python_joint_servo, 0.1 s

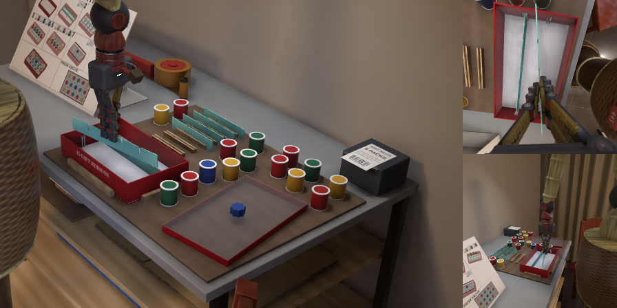R joints 13 9 44 115 1 12 -108, 389 -84 109, 0 0 -100, -100 -6 0, 1. Torso joints 331. Base. Camera -626 -1236 913, 69 54 -49, 64 -76 7
arm.servo_j([0.235, 0.153, 0.776, 2.002, 0.024, 0.208, -1.891])
arm.gripper.move(0.001)
torso.move(0.331)
base.move(0.000, 0.000, 0.000)

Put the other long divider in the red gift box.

arm.servo_j([0.237, 0.164, 0.784, 1.995, 0.025, 0.196, -1.893])
arm.gripper.move(0.000)
